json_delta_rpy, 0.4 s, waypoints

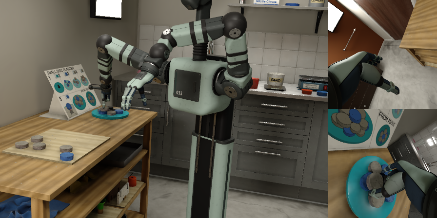R 35 -685 66, 0 1 -100, -66 -75 -1, 40, tips 13 3 104, 13 74 105, 5 37 57, -8 35 50. L 515 84 278, 0 0 -100, -100 0 0, 81, tips 13 10 103, 18 -89 104, 3 -89 105, -11 -90 102. Base. Camera 1334 951 549, -73 -65 -23, -68 73 6

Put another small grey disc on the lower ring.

{"right": {"position": {"x": 64.3, "y": 25.2, "z": 22.4}, "rotation": {"roll": 0.0, "pitch": 0.3, "yaw": 3.2}, "grip": 0.55, "thumb": {"thumb_x": -0.1, "thumb_y": -2.7, "thumb_z": 0.0}, "index": {"index_x": 0.5, "index_y": 3.8, "index_z": 0.0}, "middle": {"middle_x": 0.0, "middle_y": -0.7, "middle_z": 5.3}, "ring": {"ring_x": 0.0, "ring_y": -1.0, "ring_z": 4.4}}, "left": {"position": {"x": 0.2, "y": 0.6, "z": -0.1}, "rotation": {"roll": -0.1, "pitch": 0.0, "yaw": 0.0}}}
